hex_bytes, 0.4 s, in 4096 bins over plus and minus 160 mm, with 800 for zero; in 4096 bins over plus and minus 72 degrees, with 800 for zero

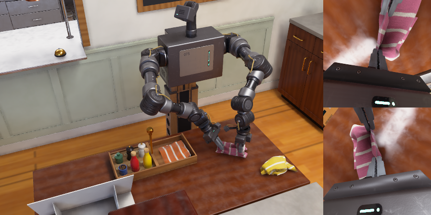R 275 1233 1367, 58 76 -30, -46 0 -89, 3. L 366 1217 1321, 0 100 0, 46 0 89, 3. Base. Camera 1272, -3 57 82, 100 4 0

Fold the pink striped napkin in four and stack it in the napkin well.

7FF81B802800800800F7F8017DE807800800800F89800800800
